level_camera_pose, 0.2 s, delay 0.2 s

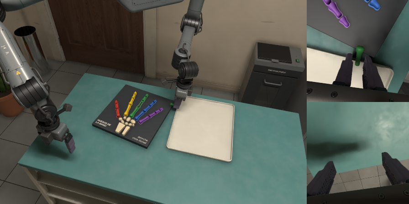R -355 799 548, 0 100 0, 95 0 -32, 94. L 114 854 823, -16 99 2, 17 0 99, 24. Base. Camera 892, 0 72 70, 100 0 0
R411700387500600500595500468094 L528713456484599502517500599024 B500500500

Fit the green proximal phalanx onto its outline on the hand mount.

L529716456472596505515500599024
